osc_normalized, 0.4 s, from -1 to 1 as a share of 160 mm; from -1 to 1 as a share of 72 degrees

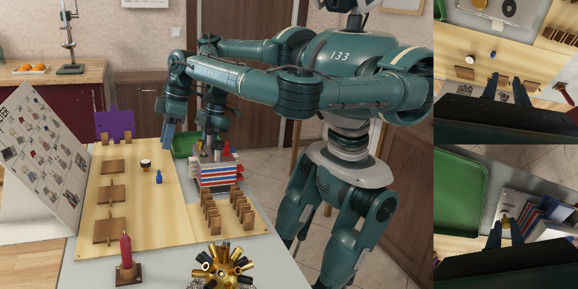R 374 -186 46, 23 7 -97, -32 95 0, 18. L 543 -73 150, 24 -5 -97, 19 98 0, 31. Base. Camera 785 733 522, -40 -82 -41, -90 43 2

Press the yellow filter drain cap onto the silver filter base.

[0.003, -0.011, -0.063, 0.007, -0.007, 0.001, 0.99, 0.000, 0.000, 0.000, 0.000, 0.000, 0.000, 0.44, 0.000, 0.000, 0.000]
